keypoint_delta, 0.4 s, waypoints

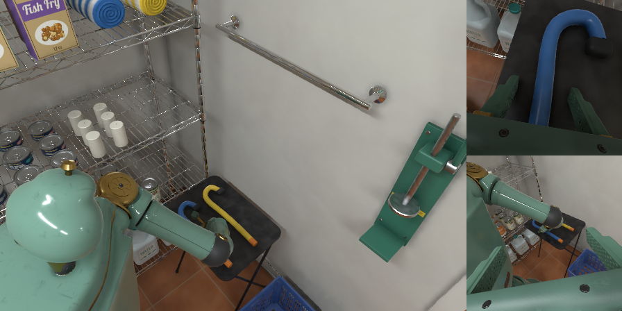R -53 675 208, -3 40 92, 100 -3 4, 110. L -141 1228 798, -47 74 49, 73 0 69, 69. Camera 1826, 1 70 71, 100 -1 0

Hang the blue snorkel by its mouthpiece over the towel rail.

R500500499 L501499500469499473528499527
